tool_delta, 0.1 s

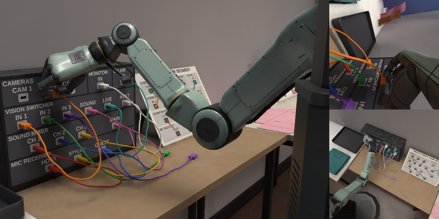R -314 170 934, -62 68 39, -64 -15 -75, 7, tips 19 37 128, 26 72 130, 8 55 75, -14 52 67. Base. Camera 1205, 0 22 98, 100 0 0

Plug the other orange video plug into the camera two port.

R498500505500500500493t501518492i501483490m500500500r500500500 B500500500
